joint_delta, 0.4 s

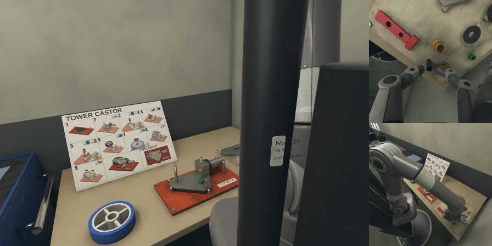R joints 7 10 -25 123 -8 53 -22, 438 -219 64, 5 -3 -100, 89 -45 6, 26, tips 0 -26 176, 30 125 157, 0 23 178, -30 125 157. Torso joints 679. Base. Camera -244 256 435, 95 -7 -31, -9 -99 -6

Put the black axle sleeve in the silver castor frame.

R506518504514525462498501t500500500i500500500m500500499r500500500 B500500500
